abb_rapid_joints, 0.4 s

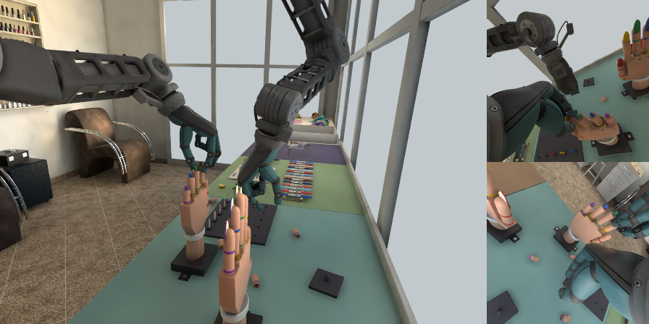R joints -9 46 -105 116 -35 -76 66, -94 -155 157, -22 -39 -89, 69 58 -42, 14, tips 15 26 124, 15 67 126, 6 43 74, -10 40 66. L joints -20 18 -60 117 27 -78 -72, 32 -57 231, -1 -1 -100, 64 77 -1, 9, tips 15 -34 124, 24 -57 125, 6 -59 125, -10 -42 56. Torso joints 675. Camera -503 283 425, 72 -63 -28, -66 -75 2
T_ROB_R: MoveAbsJ [-9.2,46.1,-104.8,115.5,-35.1,-75.6,66.3], vmax, fine, tool0;
T_ROB_R: g_MoveTo 14.2;
T_ROB_R: Set_thumb [15.3,26.0,124.5];
T_ROB_R: Set_index [15.4,67.2,125.7];
T_ROB_R: Set_middle [6.3,43.3,74.2];
T_ROB_R: Set_ring [-9.8,40.3,65.9];
T_ROB_L: MoveAbsJ [-20.3,18.4,-59.9,117.3,26.6,-78.4,-71.9], vmax, fine, tool0;
T_ROB_L: g_MoveTo 8.8;
T_ROB_L: Set_thumb [14.7,-34.1,124.1];
T_ROB_L: Set_index [23.6,-57.2,125.4];
T_ROB_L: Set_middle [5.7,-58.8,125.1];
T_ROB_L: Set_ring [-10.2,-42.0,55.7];
Set_torso [675.4];

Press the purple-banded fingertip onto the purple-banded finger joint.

T_ROB_R: MoveAbsJ [-12.1,31.6,-115.0,85.0,-66.6,-72.0,80.9], vmax, fine, tool0;
T_ROB_R: g_MoveTo 13.3;
T_ROB_R: Set_thumb [15.5,26.7,124.5];
T_ROB_R: Set_index [15.3,66.9,125.6];
T_ROB_R: Set_middle [6.3,43.4,74.4];
T_ROB_R: Set_ring [-9.8,40.4,65.8];
T_ROB_L: MoveAbsJ [-20.3,18.5,-59.8,117.4,26.6,-78.3,-72.0], vmax, fine, tool0;
T_ROB_L: g_MoveTo 0.0;
T_ROB_L: Set_thumb [16.1,-46.9,120.3];
T_ROB_L: Set_index [22.1,-50.1,122.9];
T_ROB_L: Set_middle [5.5,-52.4,122.3];
T_ROB_L: Set_ring [-10.2,-41.7,56.4];
